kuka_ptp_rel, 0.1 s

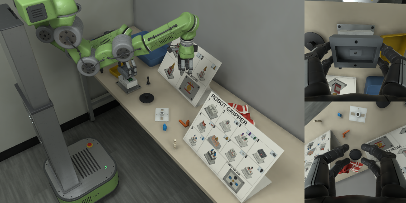R joints 30 20 79 17 112 157 22, 523 -456 321, 1 0 -100, 50 87 0, 25, tips 18 -20 146, 18 21 146, -18 21 146, -18 -20 146. L joints -35 3 32 79 115 154 59, 432 -50 125, -1 0 -100, 0 100 0, 98, tips 18 58 148, 18 -56 147, -18 -56 147, -18 58 147. Torso joints 798. Base. Camera -256 -1252 1124, 43 60 -68, 81 -59 -1

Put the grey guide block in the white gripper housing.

R: GRIP(24.9)
L: PTP_REL {A1 -0.02, A2 0.22, A3 -0.90, A4 0.39, A5 0.69, A6 -0.80, A7 0.71}
L: GRIP(83.5)
